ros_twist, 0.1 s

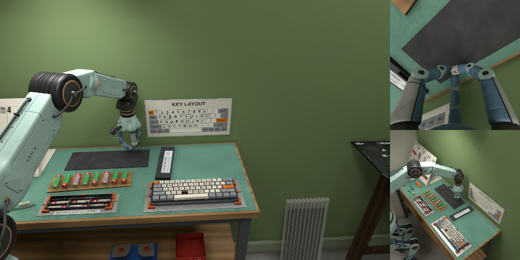R 601 -104 42, -1 0 -100, 80 60 0, 14, tips 0 -16 146, 12 7 146, -13 7 146. Base. Camera -372 -505 716, 86 11 -50, 14 -99 1

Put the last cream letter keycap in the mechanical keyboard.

twist: {linear: {x: -0.139, y: -0.163, z: 0.118}, angular: {x: 0.05, y: -0.03, z: -0.64}}
gripper: {position: 0.000}
thumb: {thumb_x: 0.000, thumb_y: 0.000, thumb_z: 0.000}
index: {index_x: 0.000, index_y: 0.000, index_z: 0.000}
middle: {middle_x: 0.000, middle_y: 0.000, middle_z: 0.000}
cmd_vel: {linear: {x: 0.000, y: 0.000}, angular: {z: 0.00}}
